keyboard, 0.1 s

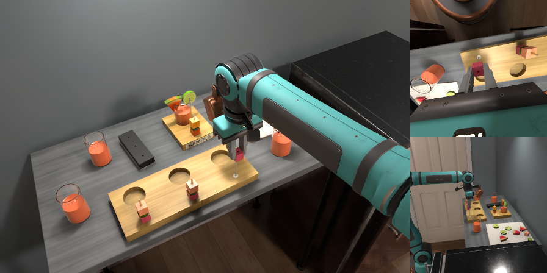R 52 619 571, 0 100 0, -86 0 -51, 22. Base. Camera 1625, -3 70 71, 100 5 0

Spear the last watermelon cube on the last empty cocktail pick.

> f1 x2
